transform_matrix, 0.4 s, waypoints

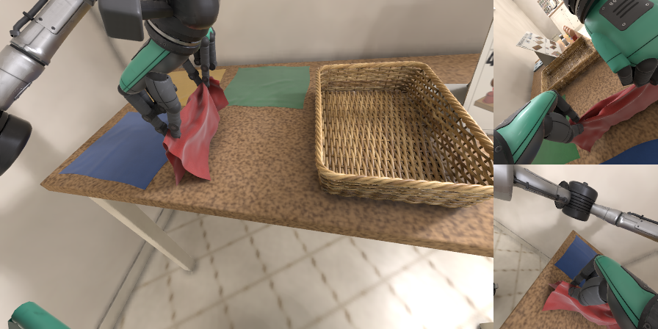R 428 268 914, -1 2 -100, -14 99 2, 0, tips 15 40 125, 16 54 126, 7 45 63, -10 43 56, -22 42 51. L 589 293 917, 0 2 -100, -15 99 2, 0, tips 15 -38 125, 16 -52 126, 7 -45 63, -10 -43 55, -22 -42 51. Base. Head 22 28. Camera 241 36 1097, 59 33 -73, 35 -93 -13
right matrix: -0.990 -0.144 -0.008 0.428 -0.144 0.989 0.019 0.268 0.005 0.019 -1.000 0.914; gripper: 0.000; thumb: 0.015 0.040 0.125; index: 0.016 0.054 0.126; middle: 0.007 0.045 0.063; ring: -0.010 0.043 0.056; little: -0.022 0.042 0.051
left matrix: -0.989 -0.149 0.001 0.589 -0.149 0.989 0.023 0.293 -0.005 0.023 -1.000 0.917; gripper: 0.000; thumb: 0.015 -0.038 0.125; index: 0.016 -0.052 0.126; middle: 0.007 -0.045 0.063; ring: -0.010 -0.043 0.055; little: -0.022 -0.042 0.051
base: 0.000 0.000 0.000
head: 0.386 0.488

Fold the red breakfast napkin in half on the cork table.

right matrix: -0.989 -0.143 -0.026 0.433 -0.145 0.983 0.116 0.235 0.009 0.118 -0.993 0.887; thumb: 0.016 0.054 0.120; index: 0.019 0.038 0.121; ring: -0.010 0.044 0.056; little: -0.021 0.042 0.051
left matrix: -0.989 -0.148 -0.016 0.594 -0.149 0.982 0.116 0.260 -0.002 0.117 -0.993 0.891; thumb: 0.016 -0.051 0.120; index: 0.018 -0.037 0.121; ring: -0.010 -0.043 0.056; little: -0.022 -0.041 0.052
